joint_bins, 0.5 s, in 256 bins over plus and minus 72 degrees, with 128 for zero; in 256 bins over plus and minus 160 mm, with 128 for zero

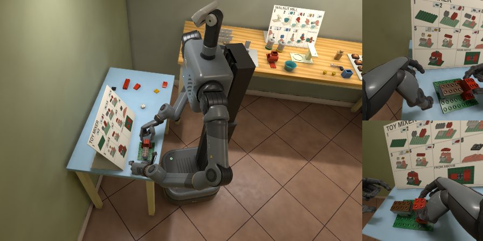R joints -20 23 -54 99 -50 -28 127, 349 35 60, 19 71 -68, 93 -36 -11, 14, tips 17 24 123, 25 65 124, 6 45 64, -14 43 57. L joints 3 66 -57 96 -38 10 137, 401 184 65, -16 -62 -76, -99 12 12, 45, tips 17 -4 122, 27 -88 123, 6 -44 75, -13 -40 67. Torso joints 758. Base. Camera 399 868 1328, -18 -59 -79, -98 20 7

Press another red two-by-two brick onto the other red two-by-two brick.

129 128 128 125 127 129 131 1 128 129 128 128 127 128 128 128 128 128 128 128 128 128 128 128 128 128 128 121 128 128 128 128 128 128 128 128 128 128 128 128 128 128 128 128
